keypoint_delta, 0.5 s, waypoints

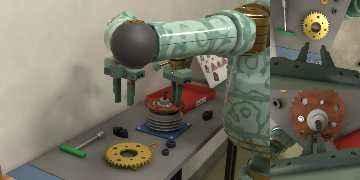R 156 446 1228, 0 100 0, -56 0 83, 12. L -30 350 953, 0 100 0, 83 1 -56, 34. Base. Camera 1402, 0 32 95, 100 0 0

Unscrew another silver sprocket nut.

R500500499508501532489501468 L501500500 B500500500
